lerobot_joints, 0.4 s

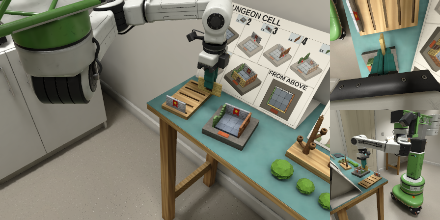R joints -47 85 83 106 -86 -99 20, 761 -45 118, 1 0 -100, 98 20 1, 6. Torso joints 346. Camera 140 -515 675, 51 56 -66, 74 -68 -1
{"j1.pos": -46.9, "j2.pos": 84.5, "j3.pos": 82.6, "j4.pos": 105.6, "j5.pos": -86.2, "j6.pos": -98.6, "j7.pos": 20.4, "grip.pos": 6, "t1.pos": 345.9}

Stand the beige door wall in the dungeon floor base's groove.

{"j1.pos": -36.2, "j2.pos": 86.6, "j3.pos": 84.1, "j4.pos": 108.9, "j5.pos": -88.6, "j6.pos": -96.4, "j7.pos": 4.9, "grip.pos": 0, "t1.pos": 344.5}
